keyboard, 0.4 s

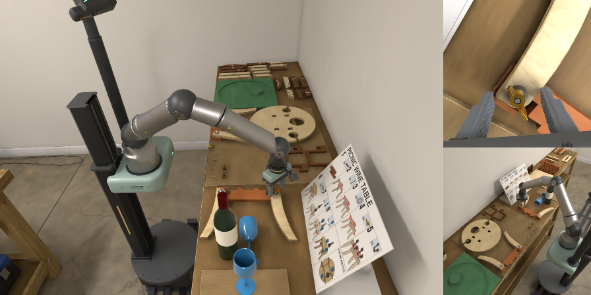R 152 871 809, 0 100 4, -80 3 -60, 53. Base. Camera 929, -5 62 78, 100 8 0

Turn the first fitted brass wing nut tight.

> w1 x44
